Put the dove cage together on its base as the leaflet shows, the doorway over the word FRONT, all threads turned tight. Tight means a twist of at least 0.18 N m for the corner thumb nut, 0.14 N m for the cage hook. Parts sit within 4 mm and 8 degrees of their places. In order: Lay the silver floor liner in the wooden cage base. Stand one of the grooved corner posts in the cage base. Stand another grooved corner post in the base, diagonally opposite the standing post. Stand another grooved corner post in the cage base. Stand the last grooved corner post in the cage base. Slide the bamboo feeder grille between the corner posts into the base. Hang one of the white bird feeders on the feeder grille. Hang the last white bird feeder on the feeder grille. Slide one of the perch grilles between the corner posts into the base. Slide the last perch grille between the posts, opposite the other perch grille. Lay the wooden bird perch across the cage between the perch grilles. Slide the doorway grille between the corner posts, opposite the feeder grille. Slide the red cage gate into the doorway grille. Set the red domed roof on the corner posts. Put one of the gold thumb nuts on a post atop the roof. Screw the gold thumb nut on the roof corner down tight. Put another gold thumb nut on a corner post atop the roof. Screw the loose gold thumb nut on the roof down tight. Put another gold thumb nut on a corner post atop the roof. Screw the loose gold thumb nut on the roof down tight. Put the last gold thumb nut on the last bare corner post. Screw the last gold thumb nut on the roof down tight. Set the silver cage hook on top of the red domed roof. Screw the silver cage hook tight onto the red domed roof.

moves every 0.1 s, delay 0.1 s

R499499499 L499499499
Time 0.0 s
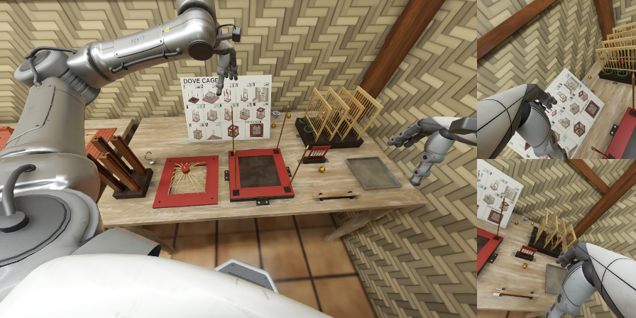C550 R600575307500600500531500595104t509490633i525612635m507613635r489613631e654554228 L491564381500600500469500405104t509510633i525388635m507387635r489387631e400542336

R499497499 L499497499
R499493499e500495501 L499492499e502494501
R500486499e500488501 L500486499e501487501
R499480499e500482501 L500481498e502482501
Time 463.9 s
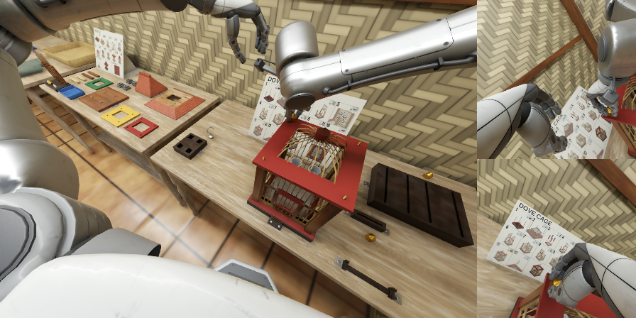C550 R543578354500600500570500572013t516537634i526562635m507571636r489547560e601505291 L510540374532594513413534465042t514478634i525420635m507420635r489420631e393515323

Rt501522491i497492497m499482492
R501499498t501522492m499481492
Rt501522492
Rt501522491m499482492
Rt501522491
R501499498t501522491
Rt501522492
Rt501522492
Rt501522492
Rt501522492m499481492
Rt500511497i499496499m499490497
Rt500501500i500501500m500499500
Rt500499500m500501500
Ri500501500
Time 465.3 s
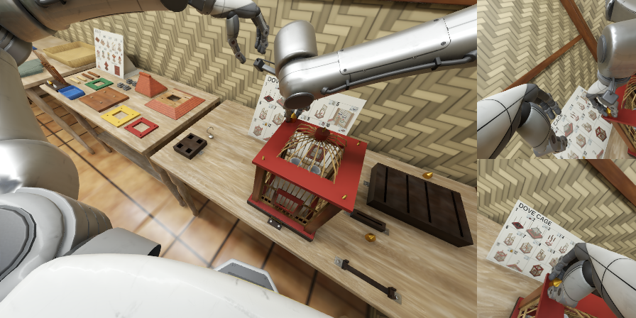C550 R543578354500600500570500572015t516536634i526563635m507572637r489547560e601505292 L509540375532594513413534465042t514478634i525420635m507420635r489420631e392515323

Ri500501500m500500499
Rt500499500m500500499
Rt499495500i499505500m500504500
Rt498490500i500512500m500507499r500498505
Rt499492500i500513500m500505499
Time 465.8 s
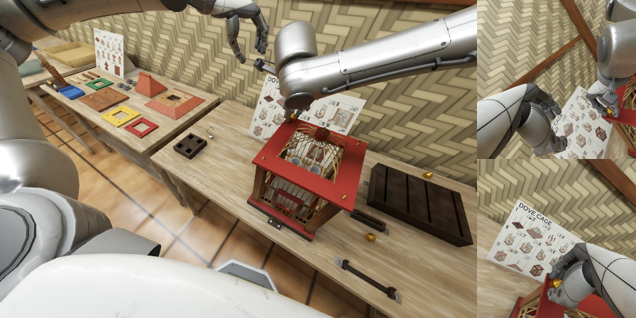C550 R543578354500600500570500572023t516532634i526567635m507575636r489547560e601505292 L509540375532594513413534465042t514478634i525420635m507420635r489420631e392515323

Ri499509500m500500499r500499506
R500499499t500499500i499501500m500497500r500499506
Rr500499505
hold
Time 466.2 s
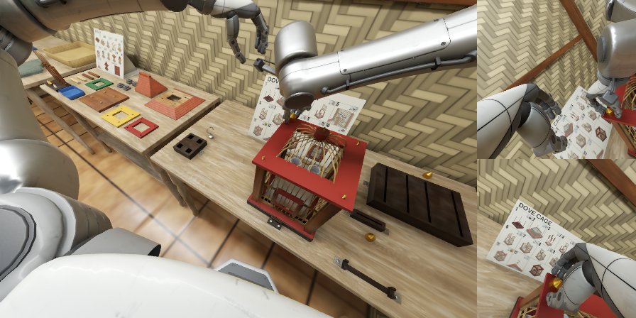C550 R543578354500600500570500572035t515526634i525577635m507577635r489544569e601505292 L509540375532594513413534465042t514478634i525420635m507420635r489420631e392515323

Rr500499502
R501499498
R502499497
R502499497
hold
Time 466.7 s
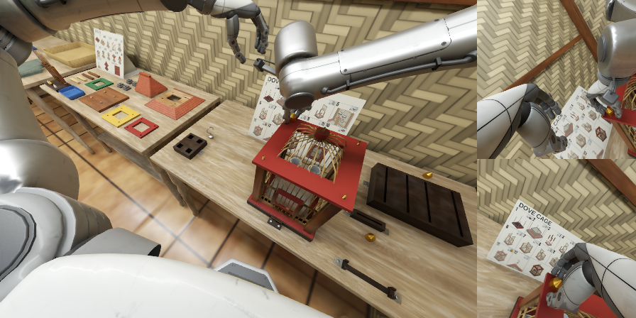C550 R543578354500600500570500572034t515526634i525576635m507576635r489543572e601505292 L509540375532594513413534465042t514478634i525420635m507420635r489420631e392515323

R501499498
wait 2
R501499498500499500500t500501500i500499500m500498500
R502499498500496500500i501500500m500499500
R502499498500492500500t500507499i500498500m499496499r500500499
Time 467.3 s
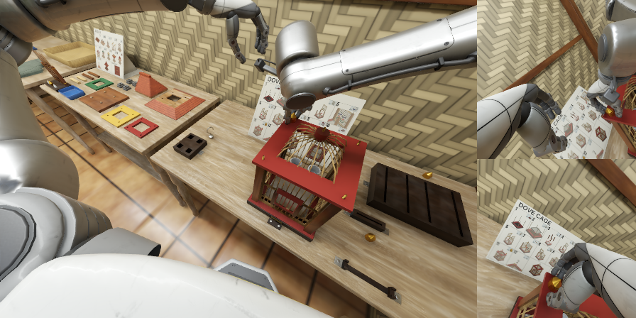C550 R543578354500600500569500572033t515526634i525575635m507575635r489543572e601505292 L509540375532594513413534465042t514478634i525420635m507420635r489420631e392515323

R502499497500488500500t500501500i500499500m500498500r500501500
R502499498500484500500t500501500m500499500
R501499499501481500500t500506499i500496499m500496499r500500499
R501499498501487500500t500499500i500499500m499500500r500499500
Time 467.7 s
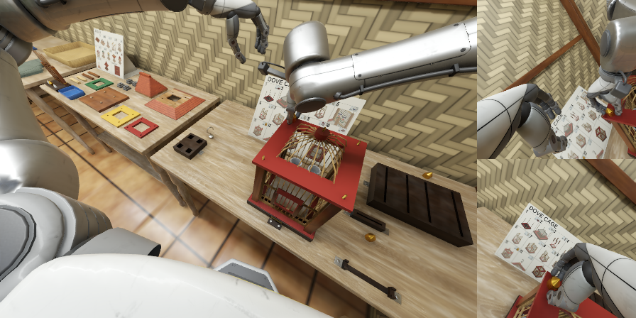C550 R544578353500600500556500583028t515529634i525574635m507573635r489544571e606506289 L509540375532594513413534465042t514478634i525420635m507420635r489420631e392515323

Rt500501500m500499500
R500499499500500501500t499496501m500502501r500500501
hold
Rt500500501i500499500m500499500
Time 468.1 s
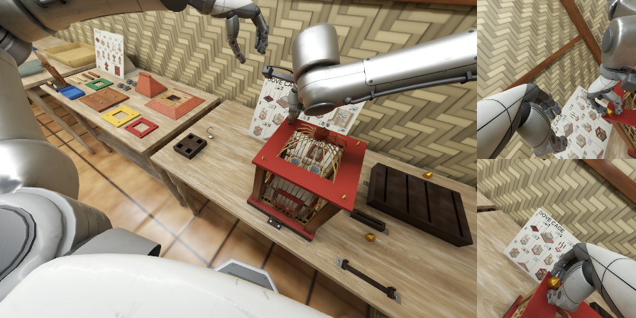C550 R544578353500600500546500589026t515530634i525573635m507572635r489543571e609507288 L509540375532594513413534465042t514478634i525420635m507420635r489420631e392515323

Rt501505500i500496500m500495500
Rt501506500i500492500
Rt501506500i500491500m500499500
Rt501505500i500502500
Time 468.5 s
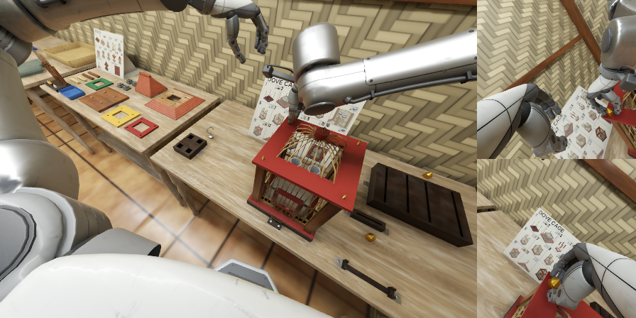C550 R544578354500600500546500589021t516533634i526570636m507570636r489543572e609507288 L509540375532594513413534465042t514478634i525420635m507420635r489420631e392515323

Rt501507498i499497499m500495498r500500499
Rt502518494i498491497m500489496r500500497
Rt503526489i498484494m499484493
Rt502521492i498487496m499487495r500500497
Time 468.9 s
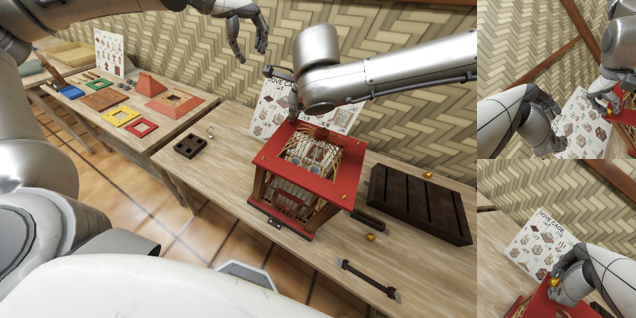C550 R544578353500600500546500589017t516536634i526569636m507569635r489543570e609507288 L509540375532594513413534465042t514478634i525420635m507420635r489420631e392515323

Rt502522492i498487496r500500497
Rt502525490i497487496m500487495r500500497
Rt503528488i497485495m500485494r500500497
Rt503530487i497484494m500485493r500501497
Rt503529487r500501497
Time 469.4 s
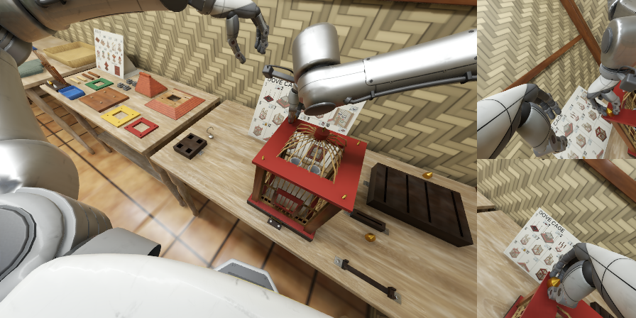C550 R544578353500600500546500589016t516536634i526568635m506568635r489543566e609507288 L509540375532594513413534465042t514478634i525420635m507420635r489420631e392515323

R500499498500501500500t503529487r500501497
R500499498500506500500t503529487
R500499498500513500500t503529488m499484493r500501498
R500499498500519500500t503529488e482495509
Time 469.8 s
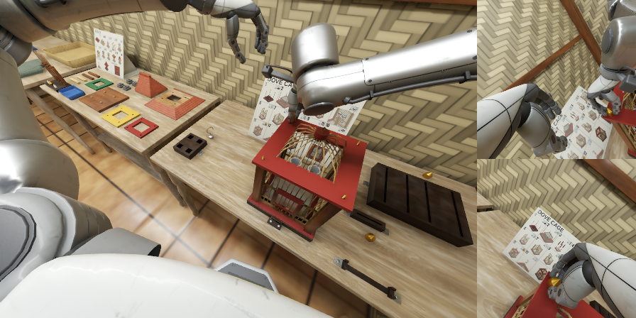C550 R544578353500600500549500587016t516536634i527568635m507568635r489545562e608507288 L509540375531594513413534465042t514478634i525420635m507420635r489420631e392515323

R500498499500521500500t503529487r500502499
R500498499500514500500t503529487m500485493
R500499499500506500500t503529488
Rt503529488
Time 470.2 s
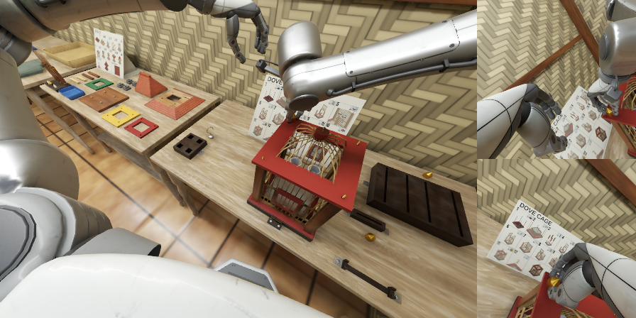C550 R544578353500600500569500573016t516535634i527568635m507568635r489547560e602505291 L509539375532594513413534465042t514478634i525420635m507420635r489420631e392515323

Rt503530488
Rt502523491i497488496m498489495
Rt501508498i499496499m499496499
Rt500499500i500501500m501500500
Rm501500500
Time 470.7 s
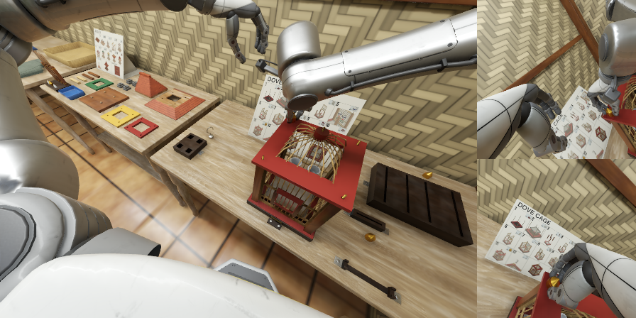C550 R544578353500600500569500572017t516535634i527568635m507568635r489547560e602505291 L509539375532594513413534465042t514478634i525420635m507420635r489420631e392515323

Ri500501500m500500499
Rt500500499m500500499
Rt500498500i500503500m500502500
Rt499493500i500507500m500506500r500499503
Ri499507500m499507500r500499506
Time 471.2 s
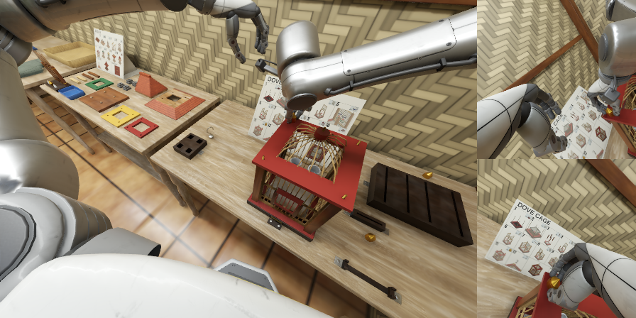C550 R544578353500600500570500572022t516532634i527570635m508571635r489547560e602505291 L509539375532594513413534465042t514478634i525420635m507420635r489420631e392515323

Ri499503500m499504500r500499506
Ri499499500m499500500r500499506
Rr500498504
Rr500498504
